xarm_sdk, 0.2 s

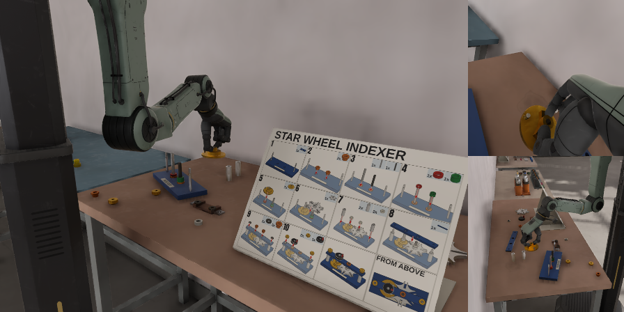R 427 292 113, 0 0 -100, 83 56 0, 8, tips 23 36 129, 24 73 131, 8 54 76, -13 52 67. Base. Camera -125 -821 442, 47 84 -27, 87 -49 -1
arm.set_servo_cartesian([427.4, 292.3, 113.2, -179.9, 0.2, 123.9])
arm.set_gripper_position(62)
arm.move_thumb(22.7, 35.9, 128.8)
arm.move_index(23.7, 72.9, 131.1)
arm.move_middle(8.4, 54.0, 76.2)
arm.move_ring(-13.4, 52.2, 66.9)
base.move(0.0, 0.0, 0.0)

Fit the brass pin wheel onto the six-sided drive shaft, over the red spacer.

arm.set_servo_cartesian([412.0, 312.4, 122.1, -179.9, 0.2, 114.9])
arm.set_gripper_position(0)
arm.move_thumb(23.5, 47.9, 122.8)
arm.move_index(26.5, 57.9, 122.3)
arm.move_middle(8.4, 53.2, 76.7)
arm.move_ring(-13.4, 52.2, 66.8)
base.move(-0.2, 0.0, 0.0)
